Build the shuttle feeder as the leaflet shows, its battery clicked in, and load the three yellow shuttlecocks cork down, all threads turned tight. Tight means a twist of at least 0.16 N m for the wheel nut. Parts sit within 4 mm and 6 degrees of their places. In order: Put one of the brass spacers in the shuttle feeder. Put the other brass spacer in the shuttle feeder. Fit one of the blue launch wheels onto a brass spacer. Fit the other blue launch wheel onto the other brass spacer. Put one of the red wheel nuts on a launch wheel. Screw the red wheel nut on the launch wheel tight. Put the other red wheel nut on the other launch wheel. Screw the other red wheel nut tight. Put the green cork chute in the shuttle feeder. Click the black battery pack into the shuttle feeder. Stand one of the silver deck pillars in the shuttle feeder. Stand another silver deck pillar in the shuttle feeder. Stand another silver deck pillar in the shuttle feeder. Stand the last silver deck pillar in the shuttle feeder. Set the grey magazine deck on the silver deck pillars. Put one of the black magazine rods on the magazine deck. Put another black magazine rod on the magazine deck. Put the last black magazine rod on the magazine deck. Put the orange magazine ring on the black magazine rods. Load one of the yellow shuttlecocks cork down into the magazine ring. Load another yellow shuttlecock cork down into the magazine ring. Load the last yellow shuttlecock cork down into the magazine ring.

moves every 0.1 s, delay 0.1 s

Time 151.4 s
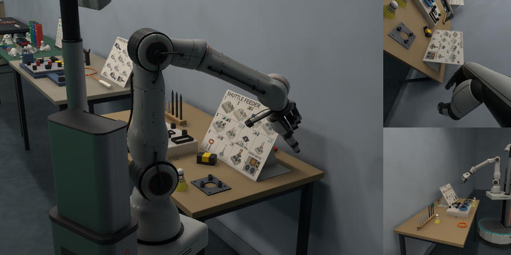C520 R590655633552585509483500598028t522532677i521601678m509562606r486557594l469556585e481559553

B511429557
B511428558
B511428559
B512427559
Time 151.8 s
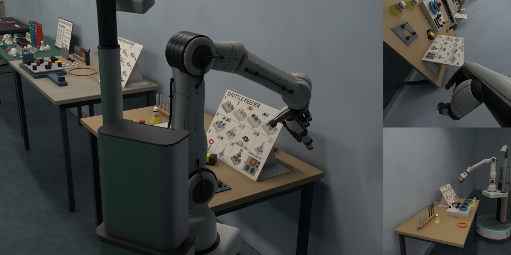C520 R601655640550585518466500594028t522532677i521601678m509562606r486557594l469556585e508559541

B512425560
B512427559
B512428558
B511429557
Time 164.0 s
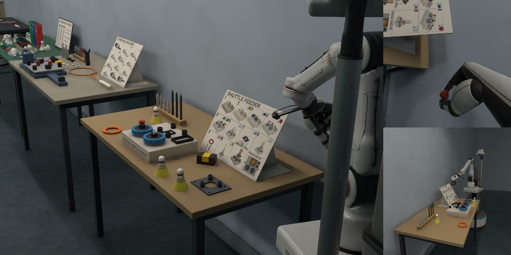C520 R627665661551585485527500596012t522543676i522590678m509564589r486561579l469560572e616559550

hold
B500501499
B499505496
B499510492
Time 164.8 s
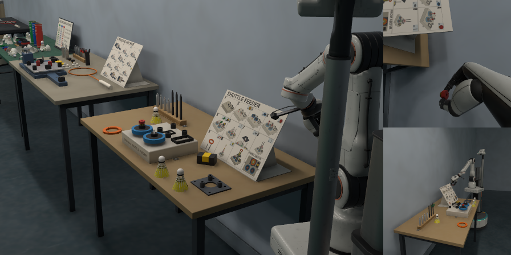C520 R625665657550585483532500595012t522544676i522590678m509564589r486561579l469560572e608559547

B496535472
B496540468
B496544464
B495548461
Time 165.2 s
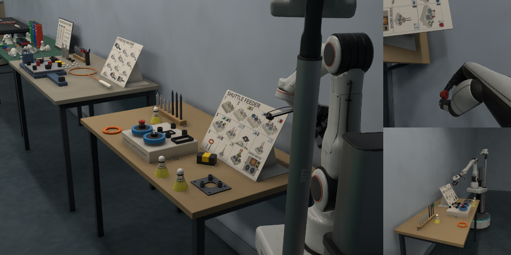C520 R622665651548585479540500592012t522544676i522590678m509564589r486561579l469560572e598559544

B495552458
B495556455
B495559452
B495563449
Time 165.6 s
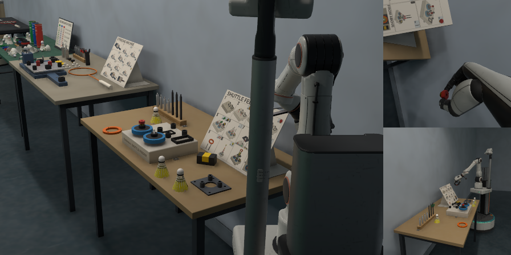C520 R616665643545585473551500586012t522544676i522590678m509564589r486561579l469560572e579559539

B494565448
B494568446
B494570444
B495571443
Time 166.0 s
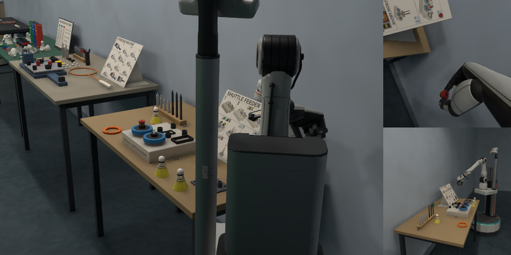C520 R605665633539585465566500575012t522544676i522590678m509564589r486561579l469560572e547559537

B495572442
R500500500t500505498i501493498 B495574440
B494574440
B494573441
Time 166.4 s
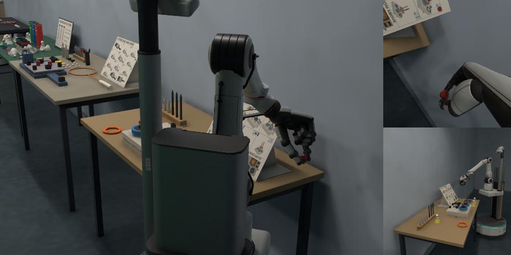C520 R593665625532585459578500562012t522543676i522589678m509564589r486561579l469560572e519559541

B494575439
B495574440
B495572442
B494572442
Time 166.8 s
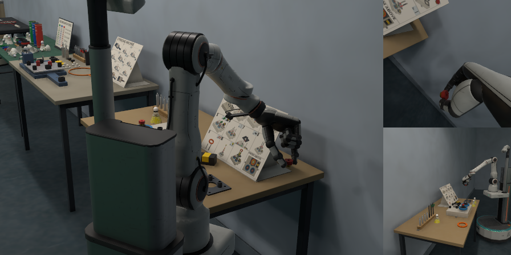C520 R580665619524585453588500547012t522543676i522589678m509564589r486561579l469560572e493559550

B494571443
B495567446
B495566447
B495563449
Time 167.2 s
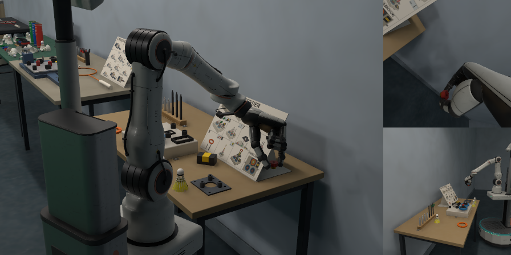C520 R567665616516585450595500531012t522543676i522589678m509564589r486561579l469560572e469559563

B494560451
B495557454
B495553457
B495550460
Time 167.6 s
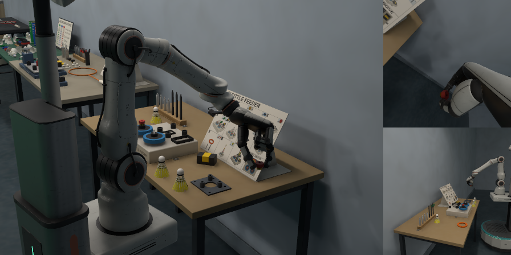C520 R556665615509585448598500518012t522543676i522589678m509564589r486561579l469560572e451559576

B495545464
B496541467
B497537470
B497532474
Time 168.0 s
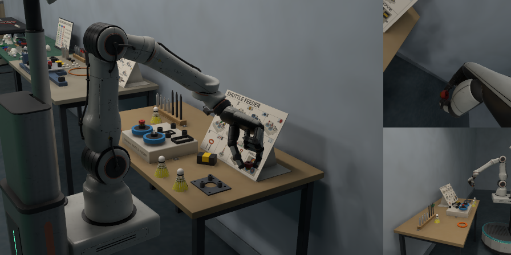C520 R548665615504585447600500508012t522543676i522589678m509564589r486561579l469560572e440559587

B497527478
B497522482
B498516487
B499511491
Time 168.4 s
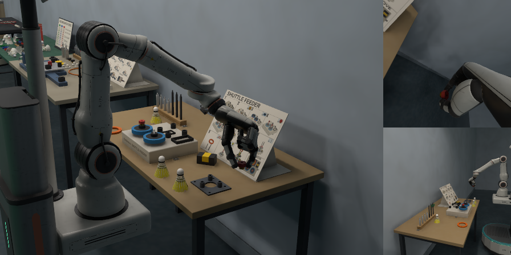C520 R543665616501585447600500502012t522543676i522589678m509564589r486561579l469560572e434559594

B499506495
B500503498
B500506500
B500512501
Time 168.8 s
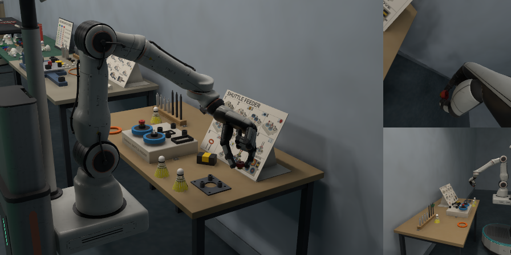C520 R542665616500585447600500501012t522543676i522589678m509564589r486561579l469560572e433559595

B500519500
B500526500
B501532500
B501538500
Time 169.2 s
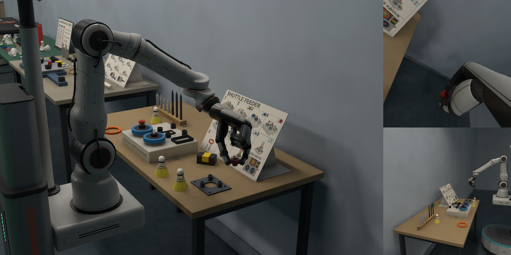C520 R537665626500585448600500501012t522543676i522589678m509564589r486561579l469560572e427559605

B501544500
B500550500
B501554500
B501559500
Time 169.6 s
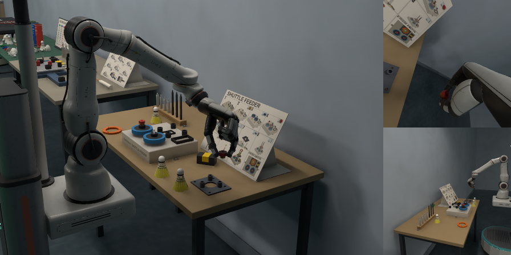C520 R526665644500585447600500501012t522543676i522589678m509564589r486561579l469560572e417559623

B501563501
B501566501
B501568500
B501571500
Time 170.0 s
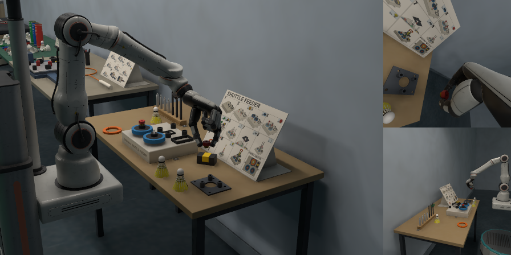C520 R512665669500585447600500501012t522543676i522589678m509564589r486561579l469560572e402559648

B501573500
B501572500
B501572500
B501572500
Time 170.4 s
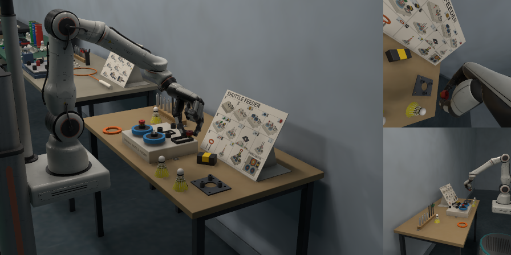C520 R498665693500585447600500501012t522543676i522589678m509564589r486561579l469560572e390559668

B501571500
B501569500
B501566500
B501563500
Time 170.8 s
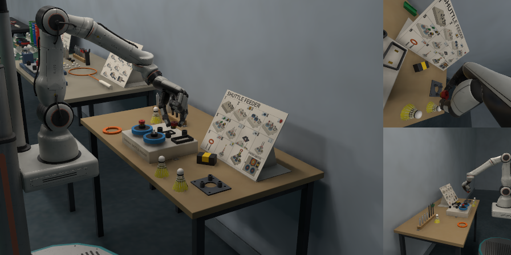C520 R481665722500585447600500501012t522543676i522589678m509564589r486561579l469560572e371559701

B501559500
B501555501
B501550501
B501545500
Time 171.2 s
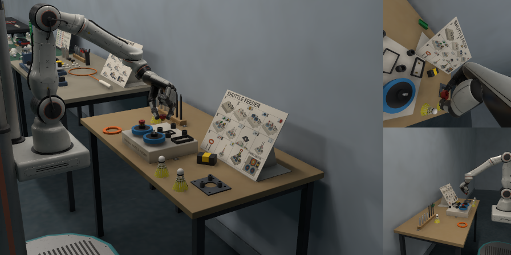C520 R468665744501585447600500501012t522543676i522589678m509564589r486561579l469560572e359559722

B500540500
B500533500
B500527500
B501520500
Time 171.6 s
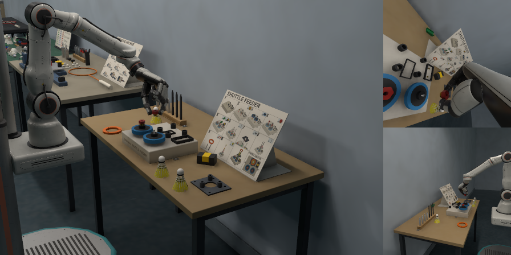C520 R461665757501585447600500501012t522543676i522589678m509564589r486561579l469560572e351559735

B501514500
B500507500
hold
hold
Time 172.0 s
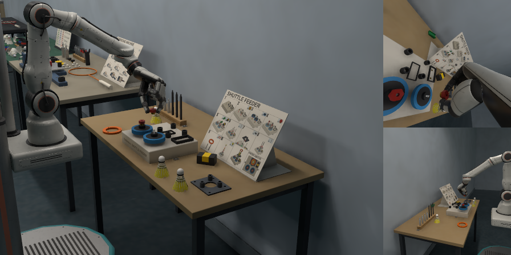C520 R459665760500585447600500501012t522543676i522589678m509564589r486561579l469560572e350559738

Rt499506499
hold
hold
R500504497
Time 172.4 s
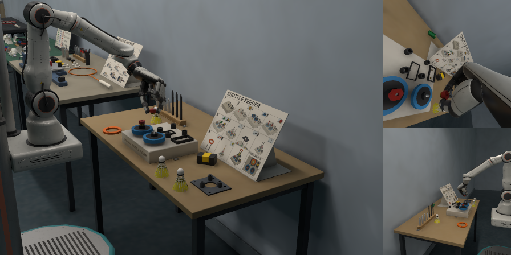C520 R459665760500585447600500501012t520543676i522589678m509564589r486561579l469560572e350559738

R501509495
R502517492500500501500
R502522491
R502524491500500501500
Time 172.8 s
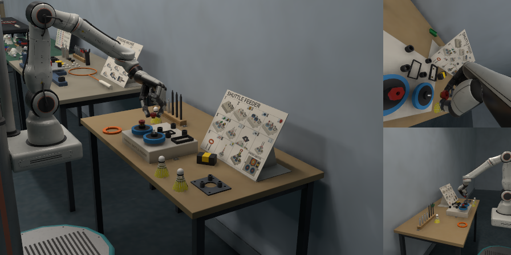C520 R460672757499585447600502501012t520543676i522589678m509564589r486561579l469560572e353559740

R501522493
R500516496
R499509498
R500503500
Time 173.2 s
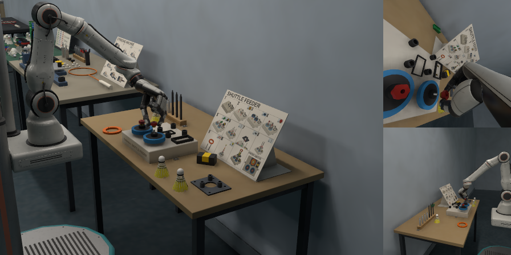C520 R460679755499585447600502501012t520543676i522589678m509564589r486561579l469560572e356560742

hold
Rt502507499
hold
hold
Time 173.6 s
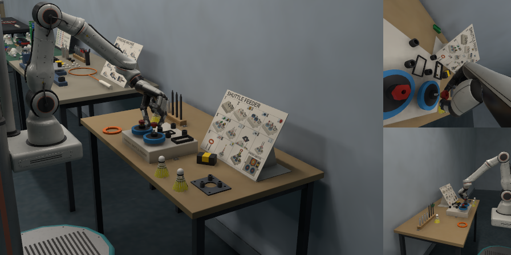C520 R460680755499585447600502501012t521543676i522589678m509564589r486561579l469560572e357560742

hold
hold
R499501500
R499502500499500499500
R499503500498500498500
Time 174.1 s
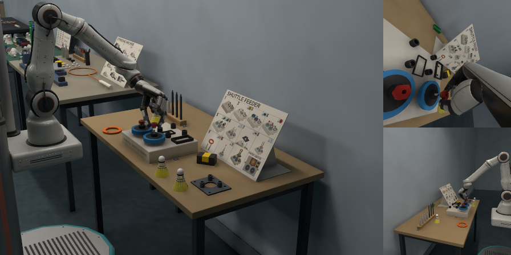C520 R460680755499585447600501501012t522543677i522589678m509564589r486561579l469560572e357560742

R499503501497500498500
R499503501
R499504500499500499500
R499504499
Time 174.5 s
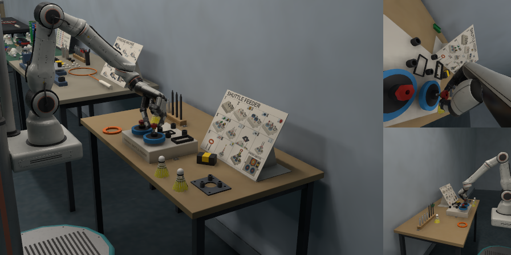C520 R460682755501583444600500501012t522543677i522589678m509564589r486561579l469560572e358560743

R500504499
R500503500
R500502500
hold
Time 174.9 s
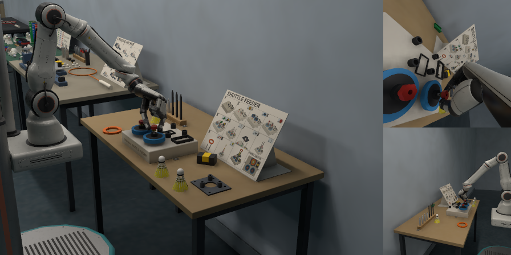C520 R460684755501583444600499501012t522543677i522589678m509564589r486561579l469560572e360561744

hold
hold
R500501499
R500502499
R499503499
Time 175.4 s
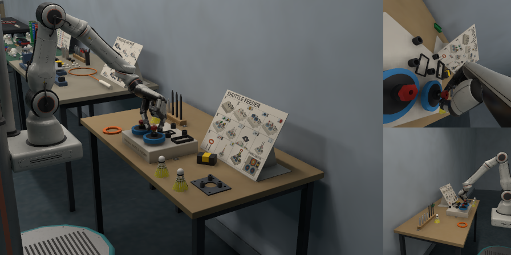C520 R460684755501583444600499501012t522543677i522589678m509564589r486561579l469560572e360561745

R499503499
R500503500
R500502500
hold
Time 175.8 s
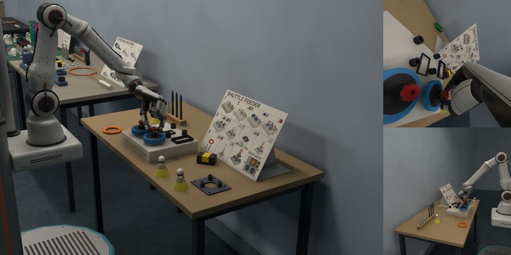C520 R460685755501583444600499501012t521543677i522589678m509564589r486561579l469560572e361561745

hold
R500500499t500503499i500497499
Rt500499500i500499500
Ri500501500
Rt500499500i500502500
Rt500498500i500503500
Rt500497500i500503500
Rt500496500i500503500
R499498500i500503500m500500503r500499502l500500503
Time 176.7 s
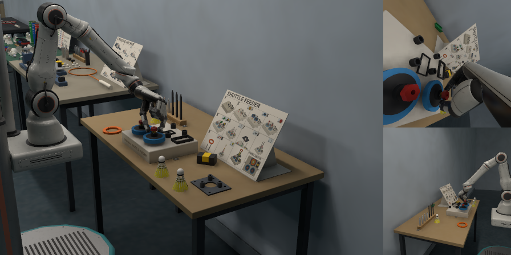C520 R460686755501583444600499501018t521539677i522593678m509564589r486561579l469560572e361561745

R499494502m500497510r500497509l501497507
R499490504t501500500i500502500m499498512r500498506l500498505
R500487505t501500500m499499510r500496506l501497507
R500487506m499501506r500498505l501498505
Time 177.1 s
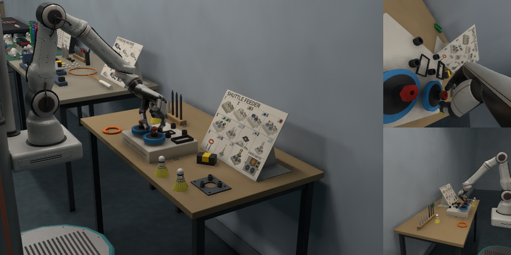C520 R460683756502583444600499501020t521537677i522596678m509561599r486558586l469557578e359560744

R500491504m500500503
Rm500500503r500500503l501500503
Rr500501502
Rm500501502r500501502
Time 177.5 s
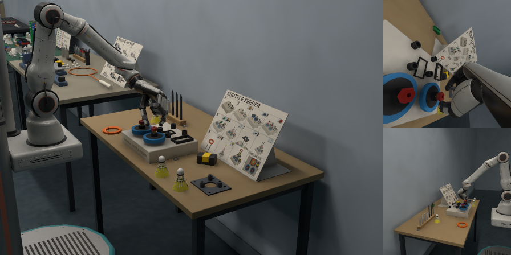C520 R460680758502583444600499501021t521537677i522597678m509561603r486556591l470555583e358560744

R499499500r500501502
Rt500496501i500505502m500500504
Rt500482503i500518503m499503524
Rt500468502i503535502m497529556
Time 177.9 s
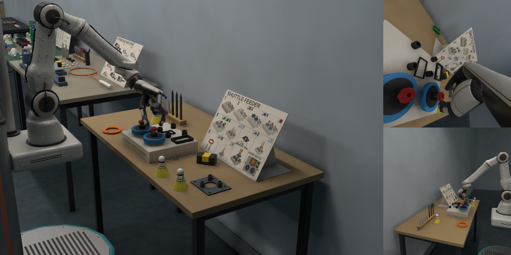C520 R460680758501583444600499501022t521536677i522598678m509562606r486557594l470556585e358560744

Rt500456498i508541498m497562565
Rt500466496m498571544
Rt500479496i508517496m503551514
Ri505507498m503530501
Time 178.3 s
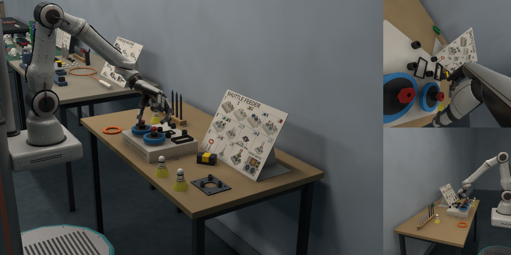C520 R460680758501583444600499501117t521492677i529642679m506618677r486557594l470556585e358560744

Rm503516499
Rm501509500
hold
Rt500506501i500496501m500498500
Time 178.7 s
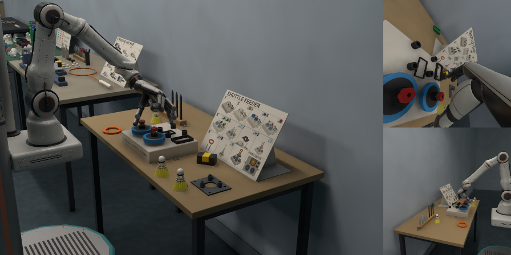C520 R460680758501583444600499501136t521484675i534649677m509649678r486557594l470556585e358560744

R500498499500499501500t500511501i500489501m500492500
R500495499501497501500t500516501i500484501m500487500
R500492498504493502500t500514500i500487500m500487500
R499489498506490503500t500513500i500488500m500487500
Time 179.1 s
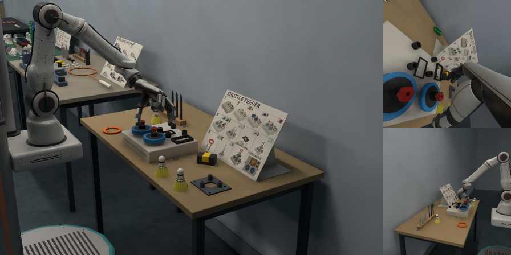C520 R460678758503584446600501507113t521500676i534633678m509637678r486557594l470556585e355560742

R498487497507487504500t500514500i500488500m500487500
R498487498508486505500t500516500i500487500m500488500
R499487497509486505500t500514500i500488500m500488500
R500488497508487504500t500511500i500488500m500488500
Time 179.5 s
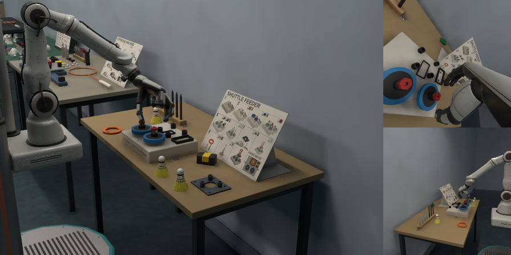C520 R460673758506590456596507527079t521518676i534617678m509621678r486557594l470556585e344559735

R500489497507488503500t500509500i500488500m500488500
R500490498507490503500t500508500i500488500m500488500
R500491497506491503500t500508500i500490500m500488500
R500492497506492503500t500507500i500495500m500490500
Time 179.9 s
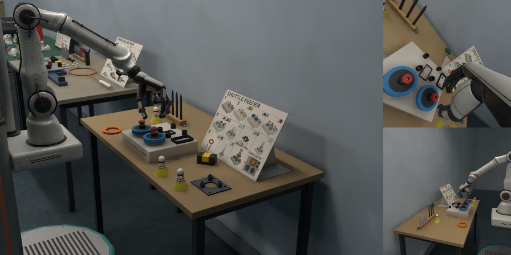C520 R460669757508594466590508544053t521529676i534602678m509605678r486557594l470556585e338559733

R500494497505492503500t500502500i500497500m500495500
R500493497505492502500t500502500m500498500
R500494497505492503500i500498500r500500499
R500495496505492503500t500499500i500499500r500499500
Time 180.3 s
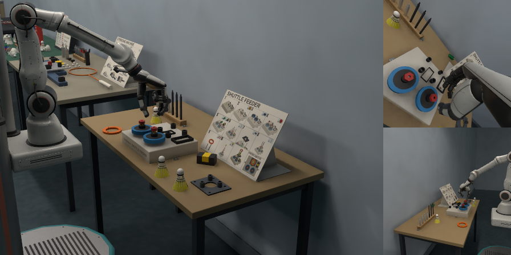C520 R460667757509596473584507554046t521532677i534599678m509600678r486557594l470556585e337559733

R500498496505491503500t500501500r500499500
R500501496506491504500i500501500r500500501
R500504496506490504500
R500507496507488504500
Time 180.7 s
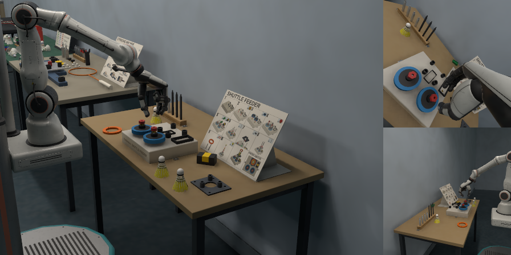C520 R460667756507598483574507567045t521533677i534599678m509600678r486557594l470556585e340559735

R500509497507487505500
R501511497508486505500
R501512497508486504500
R500514497507488504500
